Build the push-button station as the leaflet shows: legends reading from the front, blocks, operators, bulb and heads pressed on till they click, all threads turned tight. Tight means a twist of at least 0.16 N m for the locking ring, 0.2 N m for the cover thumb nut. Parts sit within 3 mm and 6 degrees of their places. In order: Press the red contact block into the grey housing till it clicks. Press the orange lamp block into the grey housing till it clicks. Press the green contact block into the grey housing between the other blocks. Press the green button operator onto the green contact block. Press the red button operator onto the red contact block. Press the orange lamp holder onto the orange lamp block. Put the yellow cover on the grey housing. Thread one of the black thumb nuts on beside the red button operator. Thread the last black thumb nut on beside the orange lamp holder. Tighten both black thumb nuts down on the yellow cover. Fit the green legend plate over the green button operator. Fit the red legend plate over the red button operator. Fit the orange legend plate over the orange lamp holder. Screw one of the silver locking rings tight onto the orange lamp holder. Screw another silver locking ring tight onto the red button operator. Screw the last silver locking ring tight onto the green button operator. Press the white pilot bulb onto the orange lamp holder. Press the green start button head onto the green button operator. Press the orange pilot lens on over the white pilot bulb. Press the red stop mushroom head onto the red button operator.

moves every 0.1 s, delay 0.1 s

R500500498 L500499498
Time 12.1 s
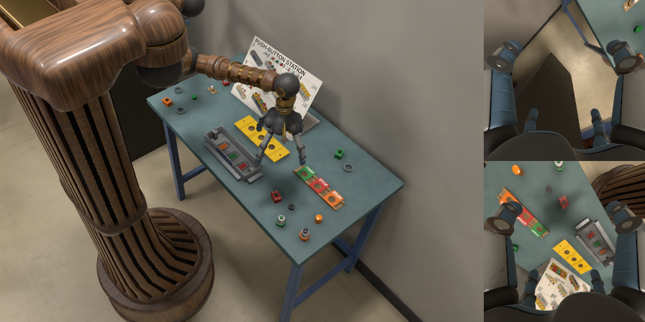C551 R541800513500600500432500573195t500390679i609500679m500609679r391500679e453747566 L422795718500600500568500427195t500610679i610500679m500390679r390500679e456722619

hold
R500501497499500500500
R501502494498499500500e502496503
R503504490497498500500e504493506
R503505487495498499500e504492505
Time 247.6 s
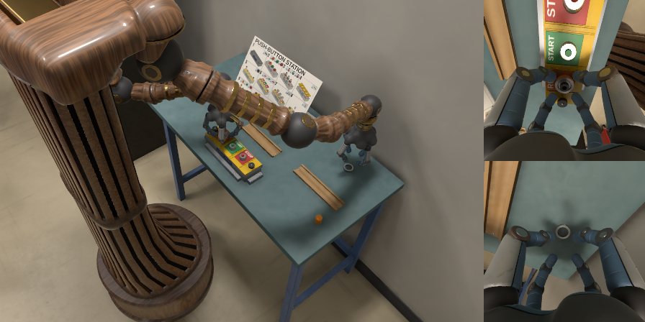C551 R621842534501600499592500540056t500461679i536500679m500536679r463500679e546735470 L486842563500600500506500400053t500536679i536500678m500464678r464500679e384791574

L498500500500454499500
L498503500500454500500
L498504500500456500500
L499504500500463500500
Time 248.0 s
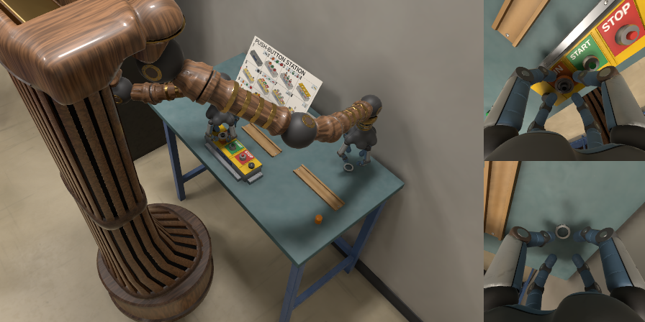C551 R621842534501600499592500540056t500462679i537500679m500537679r463500679e546735470 L486842563499600500571501429053t500536679i536500678m500464678r464500679e384791574

L499504500500473500500
L499503500500486499500
L498501500500496499500
hold
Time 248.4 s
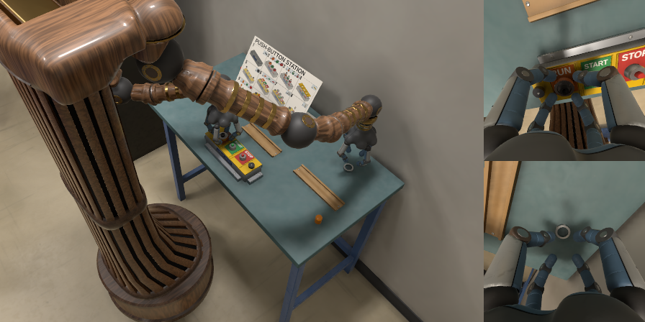C551 R622842534501600499592500540056t500462679i537500679m500537679r463500679e546735470 L486844563500600500593500464053t500536679i536500678m500464678r464500679e383791573

hold
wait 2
Lt500495500i496500500m500504500r504500500
L499498500500501500500
L499498500500502500500t500495500i496500500r504500500
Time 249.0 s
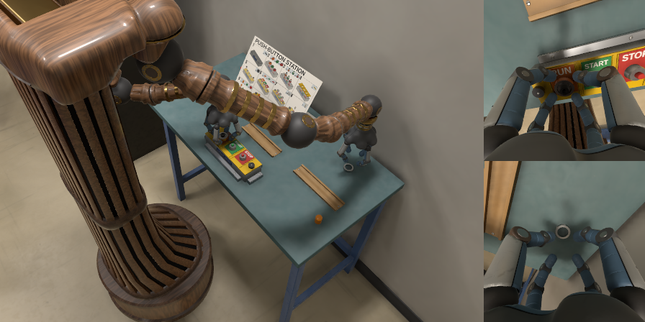C551 R621842534501600499592500540056t500462679i537500679m500537679r463500679e546735471 L486844563500600500594500465051t500535679i535500678m500464678r465500679e383791573

L498499500500504500500t500495500i496500500m500504500r504500500
L498500500500510500500t500495500i496500500m500504500r504500500
L499500500500517500500t500495500i496500500m500504500r504500500
L499499500500529500500t500501500i496500500m500504500r505500500
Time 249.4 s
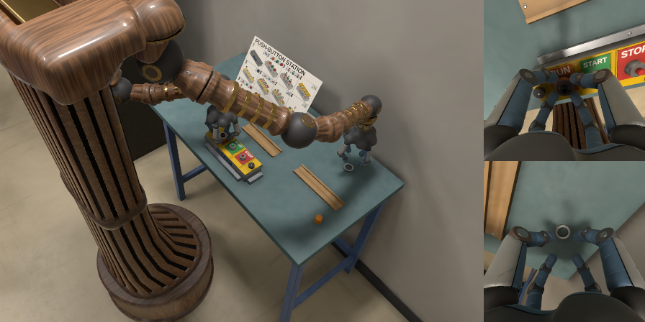C551 R621842534501600499592500540056t500462679i537500679m500537679r463500679e546735470 L486844563500600500590500457040t500529679i530500679m500469679r470500679e383791573

L498499500500540500500t500501500i495500500m501500500r499500500
L498500500500545500500t500497499i498500499m500503499r503500499
L498500500500546500500t500492497i492500496m500508496r509500496
L498500500500545500500t500488495i487500493m500514493r515499493
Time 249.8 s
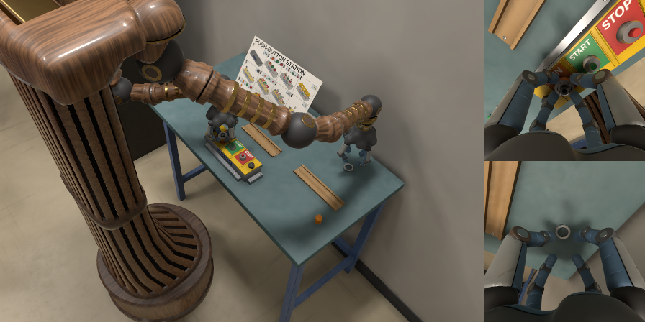C551 R621842534501600499592500540056t500462679i537500679m500537679r463500679e546735470 L486844563500600500553501415039t500529679i528500679m500470679r470501679e383791573

L498499501500545500500t500489495i486500493m501514493r515499493
L499499501500545500500
L499499501500545500500
L499499501500545500500i487501494e504499506
